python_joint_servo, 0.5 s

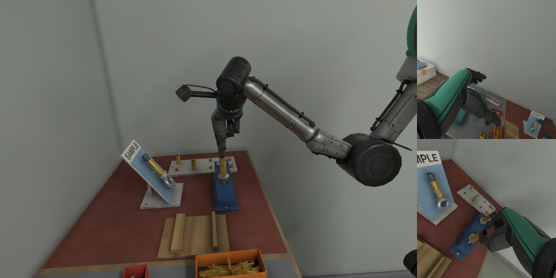R joints 29 -2 6 105 -46 -114 55, 471 -359 153, 0 -1 -100, 7 -100 1, 5, tips 18 34 124, 16 61 125, 6 45 63, -10 43 56, -22 41 51. L joints 99 53 -38 131 71 -102 117, 393 118 569, 49 -63 -60, -82 -56 -8, 96, tips 15 12 123, 21 -106 124, 4 -106 125, -13 -107 122, -28 -104 102. Torso joints 309. Base. Camera 531 255 398, -4 -94 -33, -100 7 -7
right.servo_j([0.509, -0.027, 0.110, 1.825, -0.806, -1.993, 0.964])
right.gripper.move(0.005)
right.move_thumb(0.018, 0.034, 0.124)
right.move_index(0.016, 0.061, 0.125)
right.move_middle(0.006, 0.045, 0.063)
right.move_ring(-0.010, 0.043, 0.056)
right.move_little(-0.022, 0.041, 0.051)
left.servo_j([1.736, 0.917, -0.656, 2.285, 1.233, -1.777, 2.042])
left.gripper.move(0.096)
left.move_thumb(0.015, 0.012, 0.123)
left.move_index(0.021, -0.106, 0.124)
left.move_middle(0.004, -0.106, 0.125)
left.move_ring(-0.013, -0.107, 0.122)
left.move_little(-0.028, -0.104, 0.102)
torso.move(0.309)
base.move(0.000, 0.000, 0.000)

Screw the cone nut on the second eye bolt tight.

right.servo_j([0.510, -0.028, 0.111, 1.823, -0.807, -1.993, 0.966])
right.gripper.move(0.017)
right.move_thumb(0.017, 0.024, 0.124)
right.move_index(0.016, 0.070, 0.125)
right.move_middle(0.006, 0.045, 0.065)
right.move_ring(-0.010, 0.043, 0.059)
right.move_little(-0.022, 0.040, 0.052)
